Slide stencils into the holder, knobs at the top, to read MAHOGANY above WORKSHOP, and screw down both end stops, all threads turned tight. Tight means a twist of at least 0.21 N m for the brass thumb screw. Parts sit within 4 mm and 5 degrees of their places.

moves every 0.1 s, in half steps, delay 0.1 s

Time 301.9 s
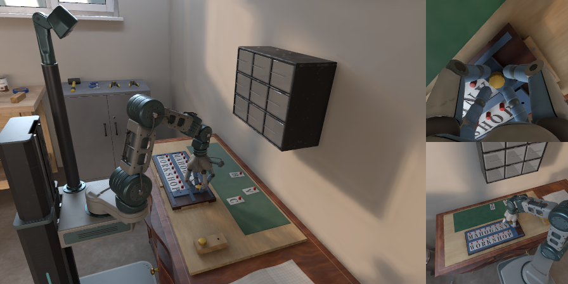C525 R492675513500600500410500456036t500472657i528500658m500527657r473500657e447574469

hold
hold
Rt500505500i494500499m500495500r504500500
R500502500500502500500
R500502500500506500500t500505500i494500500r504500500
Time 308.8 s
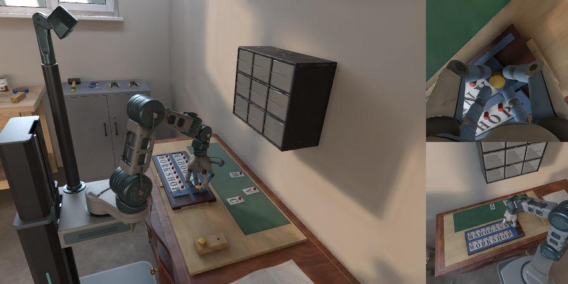C525 R492676513500600500411500455032t500475657i526500657m500526657r475500658e447574469

R500502500500514500500t500505500i495500500m500495500r505500500
R500500500500540500500t500505500i495500500m500495500r505500500
R500500500500570500500t500503500i495500500m500495500r501500500
R500500500500596500500t500503498i494500497m500494497r506500497
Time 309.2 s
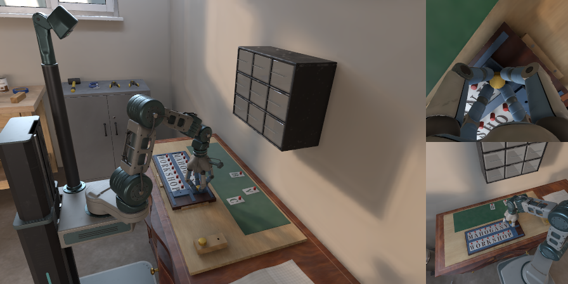C525 R492676513500600500403500475023t500479658i521500658m500522658r479500658e447574469

R498500499500612500500t500510495i485500492m500485492r516500492
R500500500500620500500t500516491i477500486m500476486r525500486e500504496
R500500500500622500500t500516491i476500486m500476486r525500486
R500498500500622500500
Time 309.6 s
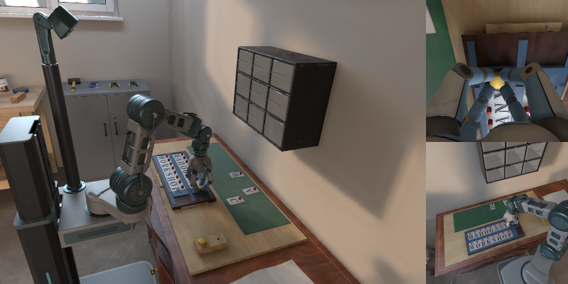C525 R492676513500600500415500553020t500481657i520500657m500520657r480500657e447574469

R500498500499620502500m500476486
R500498500500620500500r524500486
R500498500500622500500
R500498500500622500500
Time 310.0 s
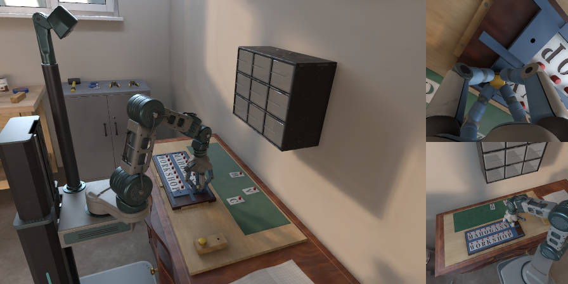C525 R492676513500600500487500599020t500481657i520500657m500520657r481500657e447574469

R500498500500622500500
R500498500500622500500
R500498500502622501500
R500498500502620501500
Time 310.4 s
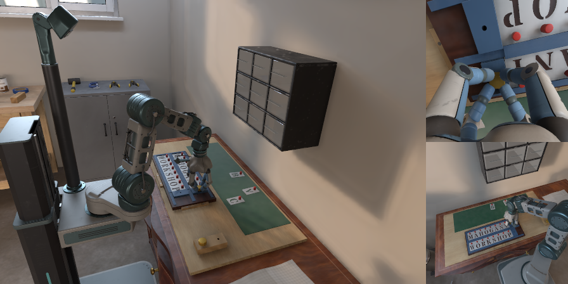C525 R492676513500600500569500573020t500481656i520500657m500520657r481500657e447574469

R500498500500616500500
R500498500499590502500
R500498500500560500500
R500498500500544500500e500504494
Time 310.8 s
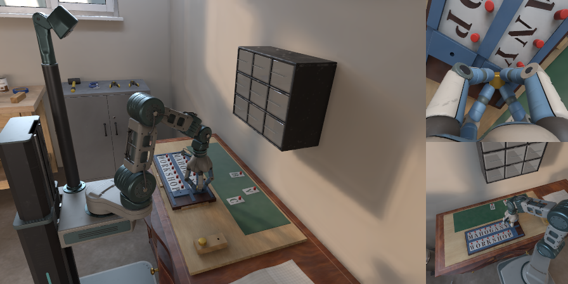C525 R491676513500600500600500509020t500481656i520500657m500520657r481500657e447573470

R500498500500540500500
R500498500502540501500
R500498500500540500500
R500498500500540500500
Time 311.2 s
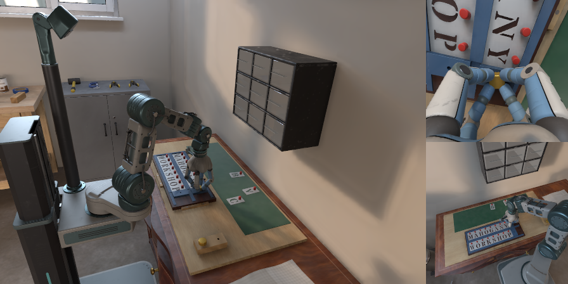C525 R491676513500600500598500479020t500481656i520500657m500520657r481500657e447574469

R500498500500542500500
R500498500502542501500
R500498500500538500500
R500498500500530500500
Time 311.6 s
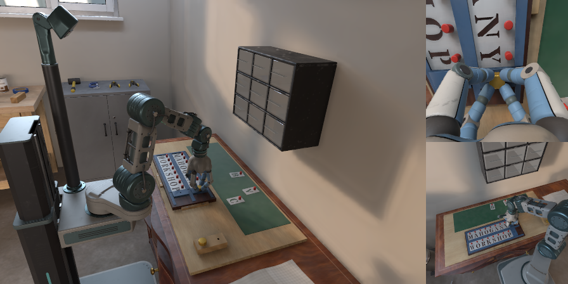C525 R491676513500600500587500451020t500481656i520500657m500520657r481500657e447573470

R500498500500520500500
R500498500500514500500
R500500500500494500500
hold
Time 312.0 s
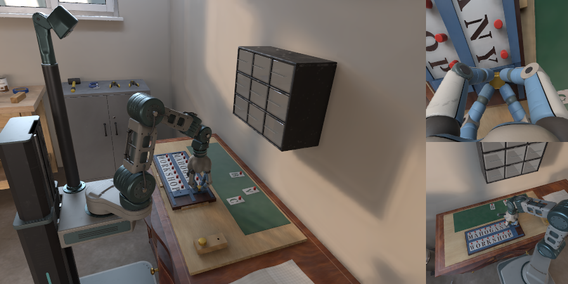C525 R491676513500600500580500440020t500481656i520500657m500520657r481500657e447573470

hold
hold
hold
R500500500500510500500i475500485m500475485r525500485
R500500500500522500500
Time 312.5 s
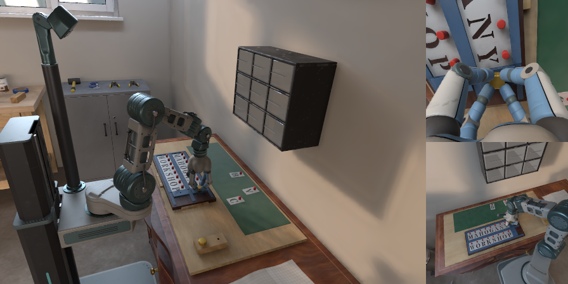C525 R491676513500600500582500443020t500481656i520500657m500520657r481500657e447573470

R500500500500526500500
R500500500500524500500
R500500500500516500500
R500500500500508500500
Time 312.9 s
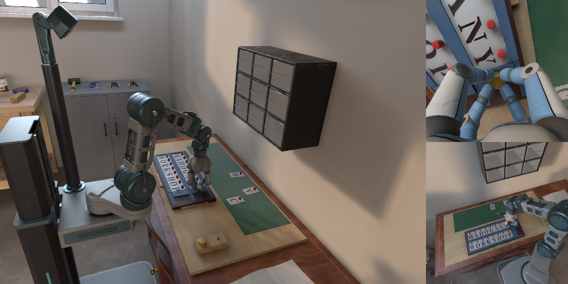C525 R491676513500600500572500431020t500481656i520500657m500520657r481500657e447573470

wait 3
Rt500508496i487500493m500487493r513500493
Rt500499500i499500500m500499500r499500500
Rt500498500i502500500m500502500r498500500
Rt500496500i504500500m500504500r496500500
Rt500495500i506500500m500506500r494500500
Rt500494500i506500500m500506500r494500500
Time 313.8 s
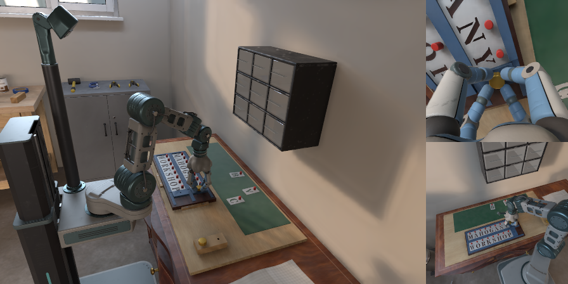C525 R492676513500600500571500429025t500478657i522500657m500522657r478500657e447573470

Rt500497500i504500500m500504500r496500500
Rt500498501
R500490496
R502472486
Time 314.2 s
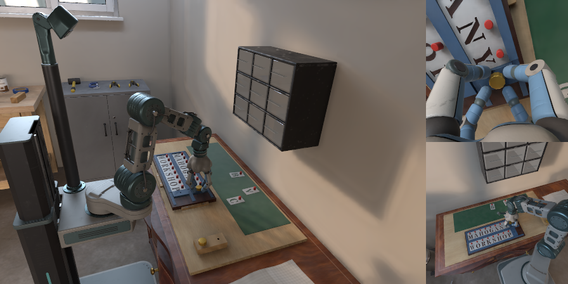C525 R491676513500600500571500429036t500473657i527500657m500528657r473500657e447573470

R504466465500484500500
R507476436500456500500
R508488417500430500500t500497500i503500500m500503500r497500500
R508494412500412500500
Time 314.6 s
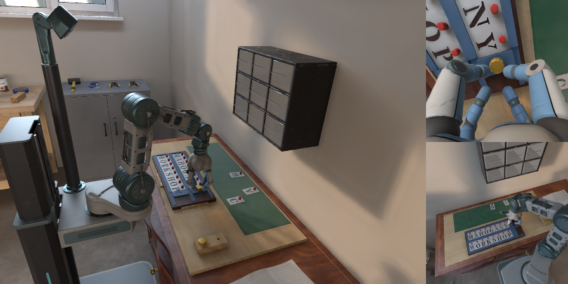C525 R492671505500600500580500440036t500472658i528500657m500528657r472500657e443572464

R506498416499402502500
R507500421497398501500
R506500427498396499500
R507500431500396500500
